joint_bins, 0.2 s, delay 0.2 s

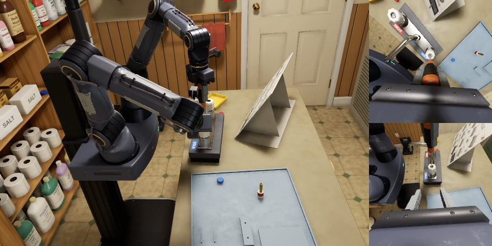R joints 22 10 1 98 23 83 63, 391 -250 284, -1 71 -71, 100 1 0, 48. L joints -28 36 26 81 -28 83 -82, 401 -59 293, 0 0 -100, 64 -77 0, 29. Torso joints 575. Base. Camera 488 -1055 867, -13 81 -57, 99 10 -10

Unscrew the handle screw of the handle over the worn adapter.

128 128 128 128 128 128 128 112 117 125 110 128 138 125 208 0 128 128 128 128
